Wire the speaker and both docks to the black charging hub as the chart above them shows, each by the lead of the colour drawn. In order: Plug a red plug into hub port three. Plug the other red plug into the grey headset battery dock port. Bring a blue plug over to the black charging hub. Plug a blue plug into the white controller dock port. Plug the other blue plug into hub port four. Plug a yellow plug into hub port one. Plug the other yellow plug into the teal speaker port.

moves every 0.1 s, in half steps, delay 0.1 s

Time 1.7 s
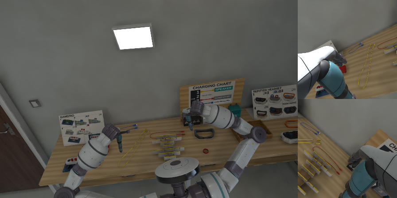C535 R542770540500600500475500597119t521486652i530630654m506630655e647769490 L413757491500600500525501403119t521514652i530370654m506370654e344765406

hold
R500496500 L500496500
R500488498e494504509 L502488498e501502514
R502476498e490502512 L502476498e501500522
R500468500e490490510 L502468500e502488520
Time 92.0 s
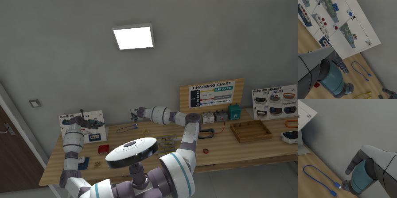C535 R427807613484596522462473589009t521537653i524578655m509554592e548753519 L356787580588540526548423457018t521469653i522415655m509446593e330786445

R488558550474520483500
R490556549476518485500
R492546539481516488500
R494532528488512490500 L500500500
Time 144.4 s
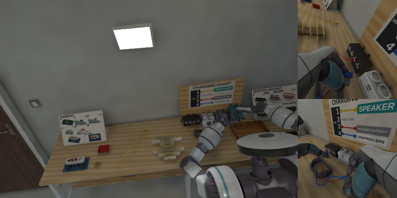C535 R653810579447582481454491588000t525542633i527570636m509555585e741768464 L596820586524568569597477489000t518449651i526436653m509444579e533812471

R545484499 L568494436504538509500t505485494i503516493e476514483
R547484500 L568494436506538509500t505484494e478512484
R545486501 L569496438506536509500e481510488
R537488500 L566504443504536509500e482506492
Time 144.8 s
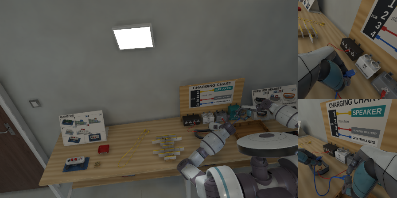C535 R663806579447582481454490588000t525542633i527570636m509555585e744766462 L611818572537568564592486462000t518449651i526437653m509444579e528815467

R524492499 L563514450504536511500e482504492
R512494499 L557532461504536509500e479506488
R504498501 L553546470504536509500e479508486
L544552476504534507500e479508486
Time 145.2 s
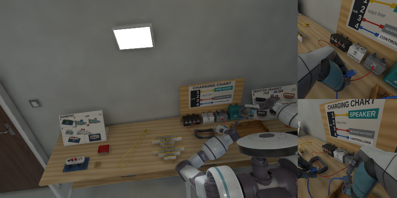C535 R667805578447582481454490588000t525542633i527570636m509555585e746765460 L625823562547569555580495440000t518449651i526437653m509444579e524816465

L539552482506530507500e481508488
L524548489503520503500e487508488
L511542494500510502500e494510489
L502530498e496508491
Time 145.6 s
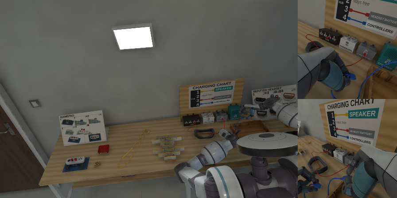C535 R667805579447582481453491588000t525542633i527570636m509555585e746765460 L632834558552570548567500426000t518449651i526437653m509444579e521818462

L500522500e498508492
L498510502e499504496
Le500502498
hold
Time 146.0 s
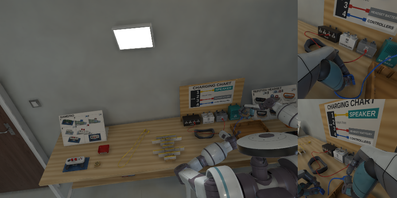C535 R667805579447582481453491588000t525542633i527570636m509555585e746765460 L632837558553570548567500426000t518449651i526437653m509444579e521819461

hold
hold
L498502498
L495504495t505490496i501510495m500500502
